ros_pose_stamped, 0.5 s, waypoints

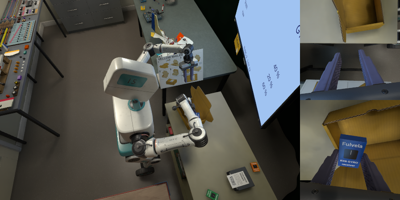R 470 -12 126, 43 -11 -89, 24 97 0, 51. L 498 255 219, 4 -29 -96, -99 -16 1, 40. Base. Camera 106 -502 1303, 5 51 -86, 98 -20 -7
right_pose: {position: {x: 0.4699, y: -0.0125, z: 0.1264}, orientation: {x: 0.116, y: 0.966, z: -0.029, w: 0.228}}
right_gripper: {position: 0.0505}
left_pose: {position: {x: 0.4981, y: 0.2555, z: 0.2191}, orientation: {x: 0.752, y: -0.642, z: 0.110, w: 0.101}}
left_gripper: {position: 0.0400}
base: {forward: 0.0000, left: 0.0000, turn_left: 0.000}

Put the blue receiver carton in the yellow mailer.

right_pose: {position: {x: 0.4765, y: 0.0497, z: 0.1201}, orientation: {x: -0.082, y: 0.969, z: 0.022, w: 0.232}}
right_gripper: {position: 0.0453}
left_pose: {position: {x: 0.4981, y: 0.2556, z: 0.2188}, orientation: {x: 0.752, y: -0.642, z: 0.110, w: 0.101}}
